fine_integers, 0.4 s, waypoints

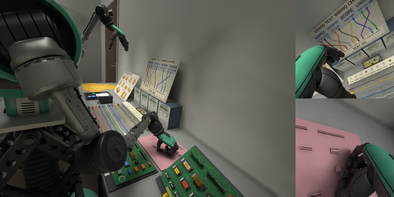R 494 -213 -4, -1 -2 -100, 79 -62 0, 17, tips 17 24 107, 17 70 108, 6 44 74, -10 40 66, -21 39 59. L 420 264 498, 0 0 -100, -100 0 0, 96, tips 15 12 123, 21 -106 124, 4 -106 125, -13 -107 122, -28 -104 102. Base. Camera 49 -610 478, 56 77 -31, 82 -57 9
49357,-21316,-373,28185,13665,-309,1734,1688,2428,10659,1694,6956,10755,639,4368,7423,-1022,3998,6562,-2111,3879,5913,42006,26432,49825,22188,-22178,-35,9600,1505,1199,12308,2109,-10567,12423,398,-10621,12530,-1253,-10690,12154,-2814,-10438,10221,0,0,0

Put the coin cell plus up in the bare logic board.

49355,-21343,-392,28187,13661,-313,1021,1788,2928,10659,1758,6339,10754,641,4368,7433,-1033,3995,6576,-2046,3808,5841,42011,26429,49821,22189,-22177,-39,9600,1505,1199,12309,2109,-10567,12423,398,-10621,12530,-1253,-10690,12154,-2814,-10438,10221,12,1,0
